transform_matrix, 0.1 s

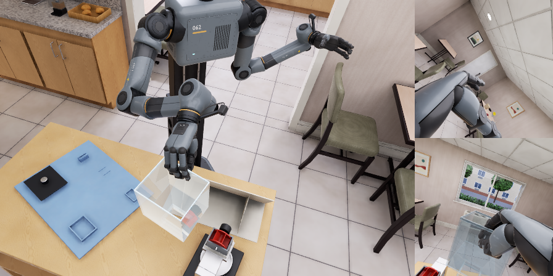R 671 -332 492, 50 -8 -86, 51 -78 37, 0, tips 18 43 121, 25 58 124, 6 55 123, -13 53 121. L 342 484 542, 82 -56 13, -57 -82 1, 96, tips 17 13 122, 29 -106 123, 6 -107 125, -18 -107 121. Base. Camera 1077 -512 1105, -60 34 -73, 43 90 7
right matrix: 0.702 0.506 0.501 0.671 0.622 -0.778 -0.085 -0.332 0.347 0.371 -0.862 0.492; gripper: 0.000; thumb: 0.018 0.043 0.121; index: 0.025 0.058 0.124; middle: 0.006 0.055 0.123; ring: -0.013 0.053 0.121
left matrix: -0.105 -0.568 0.816 0.342 0.083 -0.823 -0.562 0.484 0.991 0.009 0.134 0.542; gripper: 0.096; thumb: 0.017 0.013 0.122; index: 0.029 -0.106 0.123; middle: 0.006 -0.107 0.125; ring: -0.018 -0.107 0.121
base: 0.000 0.000 0.000

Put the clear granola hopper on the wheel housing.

right matrix: 0.671 0.537 0.511 0.703 0.653 -0.755 -0.064 -0.288 0.351 0.377 -0.857 0.506; thumb: 0.021 0.068 0.107; index: 0.023 0.038 0.115; middle: 0.006 0.049 0.120; ring: -0.013 0.050 0.119
left matrix: -0.106 -0.569 0.816 0.341 0.084 -0.822 -0.563 0.484 0.991 0.009 0.135 0.542
